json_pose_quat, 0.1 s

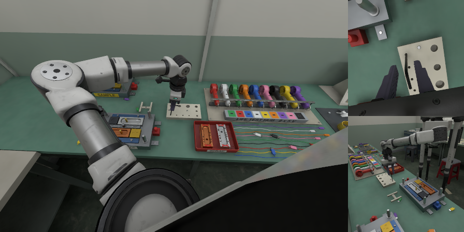R 658 -190 96, 5 14 -99, 91 -42 -2, 30. Base. Head -22 52. Camera 240 -28 584, 57 -23 -79, -38 -93 0
{"arm": {"position": [0.658, -0.190, 0.096], "rotation": [0.049, -0.842, -0.534, -0.058], "gripper": 0.030}, "base": [0.000, 0.000, 0.000], "head": [-0.385, 0.908]}

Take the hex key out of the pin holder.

{"arm": {"position": [0.659, -0.186, 0.072], "rotation": [0.048, -0.842, -0.534, -0.058], "gripper": 0.020}}
